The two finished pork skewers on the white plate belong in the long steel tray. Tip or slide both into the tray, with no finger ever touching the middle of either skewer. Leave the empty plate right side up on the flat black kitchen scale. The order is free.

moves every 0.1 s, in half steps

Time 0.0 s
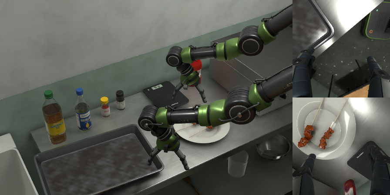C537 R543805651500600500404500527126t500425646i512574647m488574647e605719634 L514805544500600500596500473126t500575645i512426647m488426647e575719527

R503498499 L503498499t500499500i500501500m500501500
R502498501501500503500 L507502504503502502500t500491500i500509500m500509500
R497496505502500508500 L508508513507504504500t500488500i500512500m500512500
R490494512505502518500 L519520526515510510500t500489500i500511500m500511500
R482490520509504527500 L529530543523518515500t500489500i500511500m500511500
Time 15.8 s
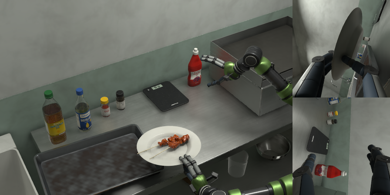C537 R564775661411526539477403510126t500425646i512574647m488574647e675792613 L528804547452462579485592536000t500509640i512496646m488494647e643792510

L388492408
L390494409500500500500
L390498412498498499500
L393502419495498497500
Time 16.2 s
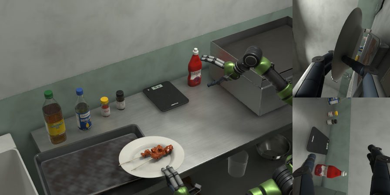C537 R564775661411526539477403510126t500425646i512574647m488574647e675792613 L510805532452464580487593534000t500509640i512496646m488494647e623791505

L396504425490498493500
L402502439484500492500
L408498450480500490500
L424492467479500489500
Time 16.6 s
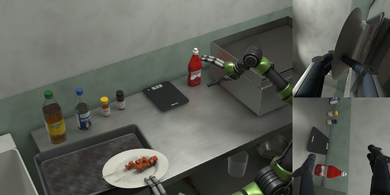C537 R564775661411526539477403510126t500425646i512574647m488574647e675792613 L493806522450475583493597524000t500509640i512496646m488494647e605785498

L442488484479498489500
L464484500479498489500
L479476510479498489500
L486464517479500489500
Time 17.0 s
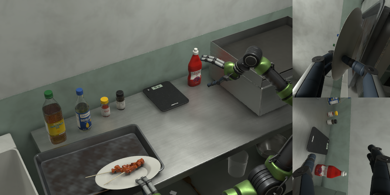C537 R564775661411526539477403510126t500425646i512574647m488574647e675792613 L487805521448491585500599511000t500509640i512496646m488494647e598782497

L490456522479500489500
L491450525480500490500
L491448525480500490500
L490448527480500490500
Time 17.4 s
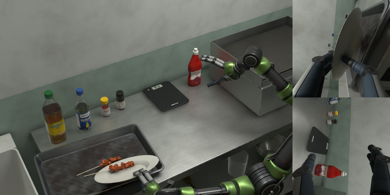C537 R564775661411526539477403510126t500425646i512574647m488574647e675792613 L485798525448507585508600497000t500509640i512496646m488495647e597782499

L488450526482500491500
L489458524485500493500
L492466519491500496500t500487498
hold
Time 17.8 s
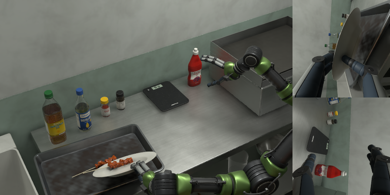C537 R564775661411526539477403510126t500425646i512574647m488574647e675792613 L483793528449517584513598488000t500509640i512496646m488495647e593780500

L501486506500500500500
hold
L503494499502500501500
hold
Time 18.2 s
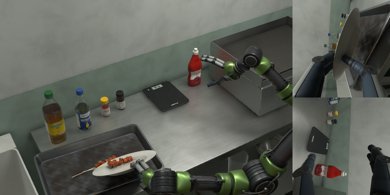C537 R564775661411526539477403510126t500425646i512574647m488574647e675792613 L483792529449519584514598487000t500510641i512496646m488495647e593779501

Lt500486496i500529477m500531476
hold
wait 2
L504494500
L506494502
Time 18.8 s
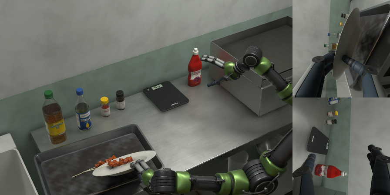C537 R564775661411526539477403510126t500425646i512574647m488574647e675792613 L483792529449519584514598486000t500510642i512496646m488495647e592779501

hold
hold
hold
hold
L500488504500500500500
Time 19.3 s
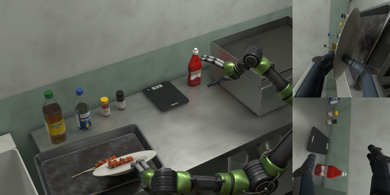C537 R564775661411526539477403510126t500425646i512574647m488574647e675792613 L483792529449519584514598486000t500510642i512496646m488495647e593780501

L497482508496500500500
L497472512489500495500
L495466516484500492500
L495462518479500489500
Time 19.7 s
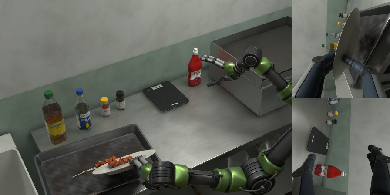C537 R564775661411526539477403510126t500425646i512574647m488574647e675792613 L482789531450528582519596479000t500510642i512497646m488495646e590778501

L492462519477500488500
L490460522477500488500
L489458528477500488500
L489462528482500488500
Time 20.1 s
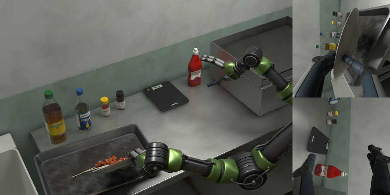C537 R564775661411526539477403510126t500425646i512574647m488574647e675792613 L480784534453543577526590466000t500510642i512497646m488496646e584774504

L491468525487500491500
hold
hold
L502492501
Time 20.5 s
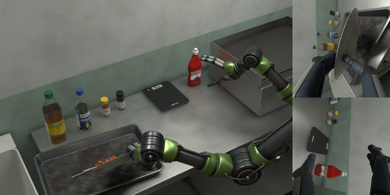C537 R564775661411526539477403510126t500425646i512574647m488574647e676792613 L479782537454549574530587461000t500511642i512497645m488496646e579771506

hold
hold
hold
L497490501499500502500
L489486502496502500500
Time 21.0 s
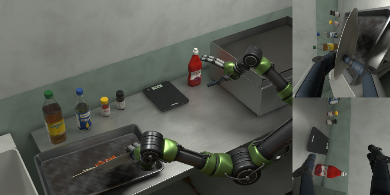C537 R564775661411526539477403510126t500425646i512574647m488574647e676792613 L478781537454549574530587461000t500511642i512497645m488496646e579771506

L476478504489504495500
L464476508485506493500
L456472509482506491500
L452472512480506490500
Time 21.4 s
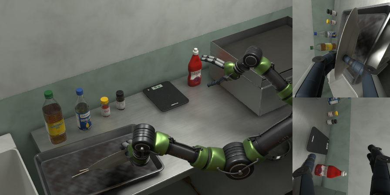C537 R564775661411526539477403510126t500425646i512574647m488574647e676792613 L473779538459556571532582453000t500511642i512498645m488497646e571764508

L454472513479508489500
L454472516478508490500t500484494
L454472516478508490500
L456472517479506491500
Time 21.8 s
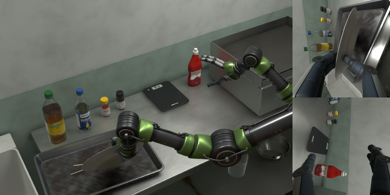C537 R564775661411526539477403510126t500425646i512574647m488574647e676792613 L465776540466568565535574442000t500511642i512498645m488497646e561750511

L464474515483506494500
L476478511486504496500
L488484507
hold
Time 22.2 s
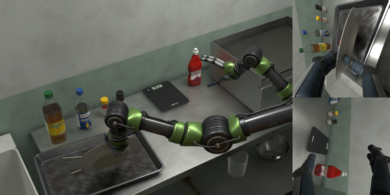C537 R564775661411526539477403510126t500425646i512574647m488574647e676792613 L460773542470575560536567435000t500511643i512498645m488497645e554739515

hold
hold
hold
L509494508506500502500
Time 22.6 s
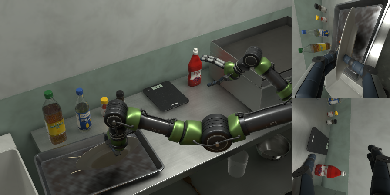C537 R564775661411526539477403510126t500425646i512574647m488574647e676792613 L459773542470575559536566434000t500511643i512498645m488497645e554739515

L517494518513500506500
L532496540524500511500
L546500558533502515500
L560502580541502517500
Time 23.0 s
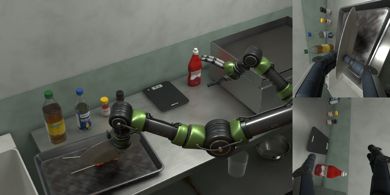C537 R564775661411526539477403510126t500425646i512574647m488574647e676792613 L462773547467568566533574441000t500512643i512498645m488497645e558746515

L569504595545502519500
L578506608545502519500
L581510614545504519500
L583514618543504518500
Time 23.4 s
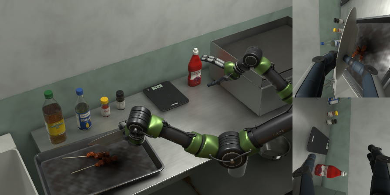C537 R564775661411526539477403510126t500425646i512574647m488574647e676792613 L473775563462547580524588459000t500512643i512498645m488497645e571763517

L582516620541504517500
L582518620538502515500
L580520619535502513500
L580522619532502513500
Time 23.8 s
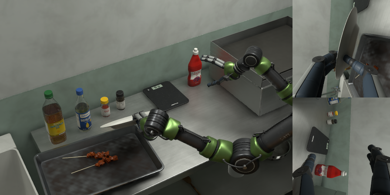C537 R564775661411526539477403510126t500425646i512574647m488574647e676792613 L485778583460528588516596477000t500512643i512498645m488497645e585774521

L579524620532504513500
L579526620530504512500
L578530619528504511500
L576532618528502511500
